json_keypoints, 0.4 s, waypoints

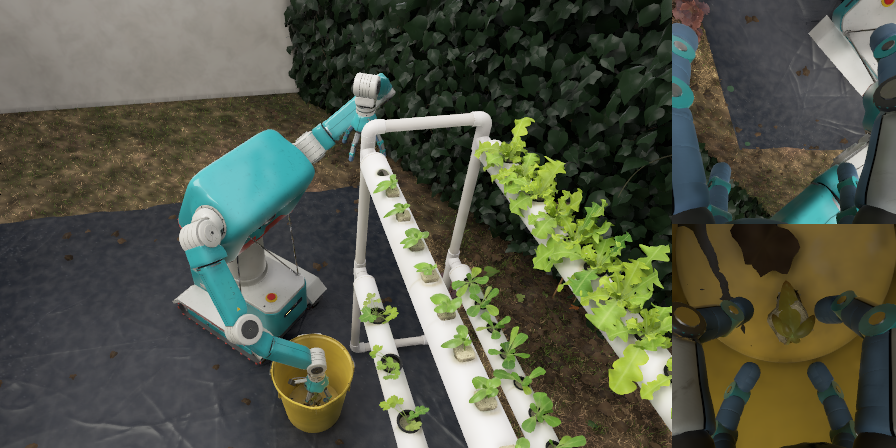R 513 -209 86, 1 0 -100, 0 100 0, 56, tips 0 -35 123, 35 0 123, 0 34 123, -35 0 123. L 392 225 872, 1 0 -100, 0 -100 0, 126, tips 0 73 123, 73 0 123, 0 -73 123, -73 0 123. Camera 1080 -943 1750, -42 62 -67, 82 57 1
{"right": {"points": [511.6, -209.3, 205.6, 512.6, -246.9, 85.4, 512.5, -170.8, 85.7], "thumb": [0.0, -35.2, 123.2], "index": [35.2, 0.0, 123.0], "middle": [0.0, 34.3, 122.9], "ring": [-34.6, 0.0, 122.8]}, "left": {"points": [390.8, 224.4, 991.7, 391.8, 151.6, 871.6, 391.3, 297.7, 871.8], "thumb": [0.0, 72.7, 123.1], "index": [72.8, 0.0, 123.1], "middle": [0.0, -72.8, 123.1], "ring": [-72.8, 0.0, 123.1]}}

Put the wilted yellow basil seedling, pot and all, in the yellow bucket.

{"right": {"points": [510.8, -210.5, 288.1, 511.5, -249.7, 167.9, 511.5, -170.1, 168.3], "thumb": [0.0, -36.6, 123.2], "index": [36.2, 0.0, 122.9], "middle": [0.0, 36.2, 122.9], "ring": [-35.5, 0.0, 122.9]}}
